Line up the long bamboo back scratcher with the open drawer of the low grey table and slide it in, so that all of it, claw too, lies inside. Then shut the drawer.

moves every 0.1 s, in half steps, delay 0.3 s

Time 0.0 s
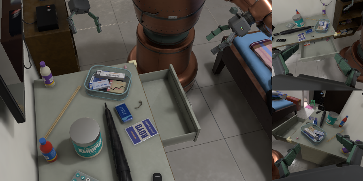C553 R437747525532548418427457446138e433732662 L581729485426564481506534594138e672747543

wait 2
R500502500e500498500 L500502500e497498507
Re502496500 Le495494513
Re504492501 Le493490522
Re506490501 Le490486527
Re506486501 L500502500e487482534
Re508482500 Le486478538
Re511480502 Le484474540
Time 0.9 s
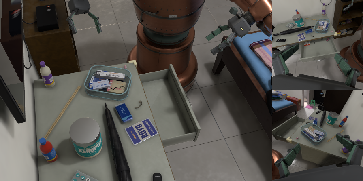C553 R437747525532548418427457446138e433731662 L581729484426564481506534594138e671746544

Re513478501 Le482472541
Re513478501 Le482470541
Re512478499 Le482468541
Re512478499 L500500502e484468538
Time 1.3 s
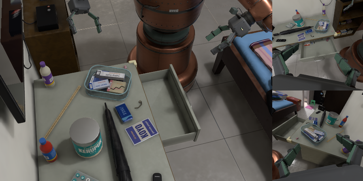C553 R437747525532548418427457446138e434729662 L581729484425564481506534594138e669743550

Re512478499 L500498502e485468534
R500498502e512480499 Le488472529
Re510482500 L500498500e491476523
Re508486500 L500498500e494480518
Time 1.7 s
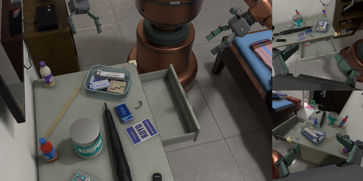C553 R437747525532548418427457446138e437726662 L581729484425564481506534594138e666739556

R500498500 Le494486511
hold
hold
hold
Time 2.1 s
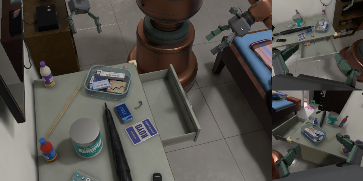C553 R437747525532548418427457446138e438723662 L581729485426564481506534594138e665735560

hold
R493502479502508498460
R485508452505516493460
R474516418508528490460
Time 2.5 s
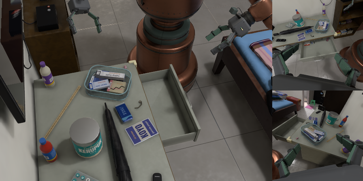C553 R437747525532548418427457446138e439723662 L581729485426564481506534594138e664734561

R464522391511536485460
R458524376513542485460e445548389
R457526368515546482460e457560370
R456526364515546482460e475570358
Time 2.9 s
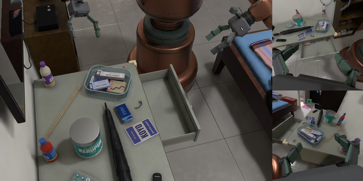C553 R435749517527549417421461452124e436724658 L581729485426564481506534594138e664734561

R454526365515548482460e491572348
R454526365515548482460e503570339
R454526365515548482460e512564333
R456526364517548482465e519556328
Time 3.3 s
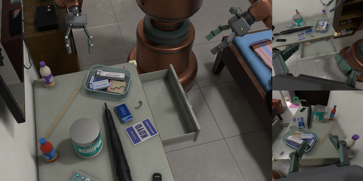C553 R428753497512554417409473469088e428733640 L581729485426564481506534594138e664734561

R456528364517548482500
R456530366517548482500
R458536368515548482500
R459546372515548482500
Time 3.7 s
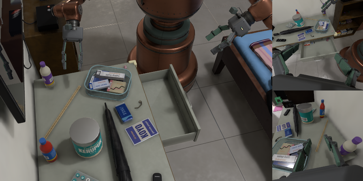C553 R421757476497560420402484491051e429743615 L581729485426564481506534594138e664734561

R462558375515546482500
R467576388515546482500e535490361
R473592404513542483500e509476385
R480602429510530488500e485468423
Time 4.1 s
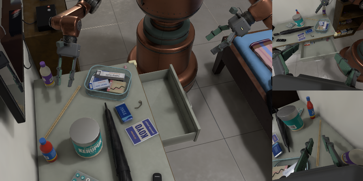C553 R414763455484567427401493515039e433747589 L581729485426564481506534594138e664734561

R483602452e466466458
R488588474e473476481
R493568487e486488493
R497544497
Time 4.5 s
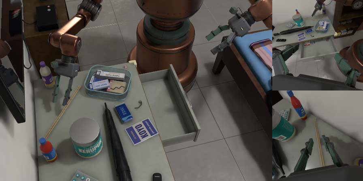C553 R410777440476573436406500535039e436744569 L581729484426564481506534594138e664734561

hold
R500508502500500500500
R500502502
hold
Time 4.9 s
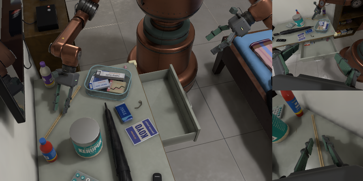C553 R409787437475573437407500537039e433741567 L581729485426564481506534594138e664734561

hold
R502502502
R507504503
R509508504
R509510504
R507512503
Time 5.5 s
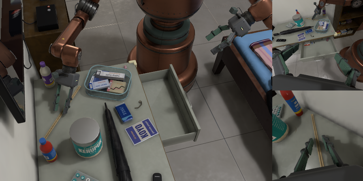C553 R409788438475573437407500537039e433741567 L581729485426564481506534594138e664734561

R504514501
R502514500
R500514500
R500500500
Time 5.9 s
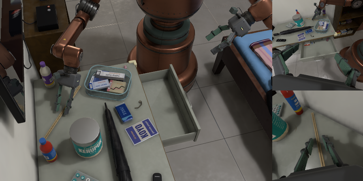C553 R410789438475573437407500537039e434742567 L581729485426564481506534594138e664734561

hold
hold
hold
hold
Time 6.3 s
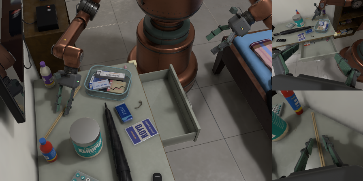C553 R410790438475573437407500537039e434742568 L581729485426564481506534594138e664734561

hold
R500502500502500500490
R500502500502500500490
R500502500500500500490
R498502502500500500467
R498502502
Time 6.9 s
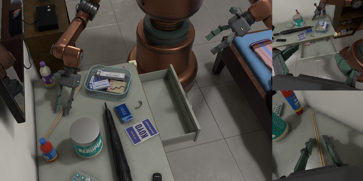C553 R410790438475573437407500537038e434742567 L581729485426564481506534594138e664734561

hold
hold
hold
hold
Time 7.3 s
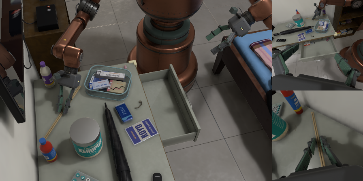C553 R410790438475574437407500537018e434742567 L581729485426564481506534594138e664734561

hold
hold
R500496500
R502478500
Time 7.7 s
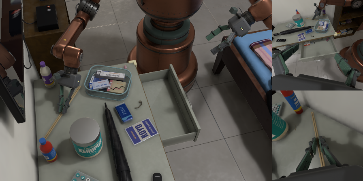C553 R410790438475574437407500537013e434742567 L581729485426564481506534594138e664734561

R504452501
R508426500
R513414501e465476498
R513434501e465476498
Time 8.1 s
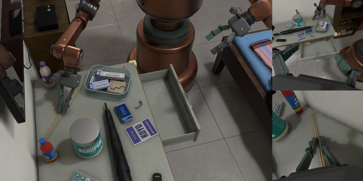C553 R410790438475574437407500537013e434742567 L581729485426564481506534594138e664734561

R507460503
hold
R500496500500500500500
R502498500
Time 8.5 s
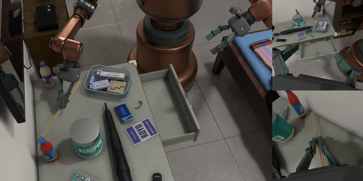C553 R412778438475574437407500537013e430739567 L581729485426564481506534594138e664734561

hold
hold
R507472503
R515442505e477480497
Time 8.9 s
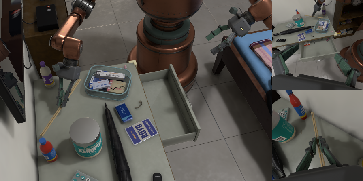C553 R412776438475574437407500537013e428738567 L581729485426564481506534594138e664734561

R526404507500498500500e457464493
R537380508500494500500
R554374513500488500500
R573380517502484500500 L502502500500500500460
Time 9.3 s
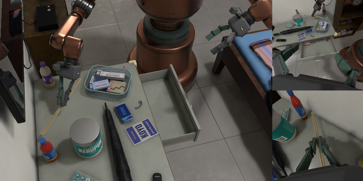C553 R413774439475574437407500537013e427738567 L581729484426564481506534594138e664734561

R597400522500482500500 L506518490502496502460
R619426527502480500500 L512538479505492503460
R634456532500480500500 L520568463510488506460
R644476532500480500500e526520490 L528590449512484508460
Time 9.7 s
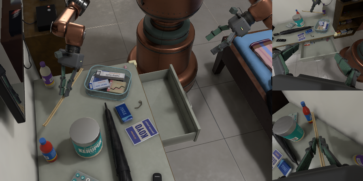C553 R420755440478573436405500533013e421732565 L581729485426564481506534594137e664734561

R647490533500480500500e535526490 L534608441512482508460
R649498533502480498500e541528489 L537618435512478508460
R647500535502480500500 L539622434514478507460
R647500535502480500500 L539622434514478509460
